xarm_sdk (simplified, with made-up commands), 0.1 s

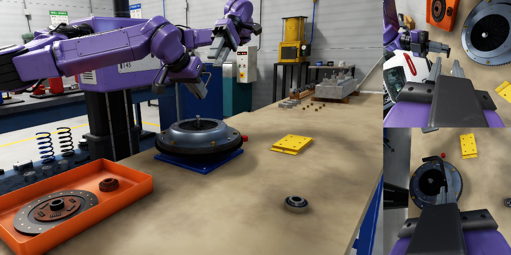R 468 -68 237, -6 71 -70, 100 9 0, 5. L 452 26 321, 6 -71 -70, -6 70 -71, 30. Base. Camera 972 -669 361, -65 71 -28, 75 66 -5
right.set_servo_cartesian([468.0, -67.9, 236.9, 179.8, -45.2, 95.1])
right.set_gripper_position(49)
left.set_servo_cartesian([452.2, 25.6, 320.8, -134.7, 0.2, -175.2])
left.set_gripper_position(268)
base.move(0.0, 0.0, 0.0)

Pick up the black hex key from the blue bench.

right.set_servo_cartesian([472.0, -68.1, 234.9, 180.1, -45.2, 94.8])
right.set_gripper_position(1)
left.set_servo_cartesian([456.9, 25.9, 318.3, -134.7, 0.0, -175.1])
base.move(-22.4, 0.0, -0.1)
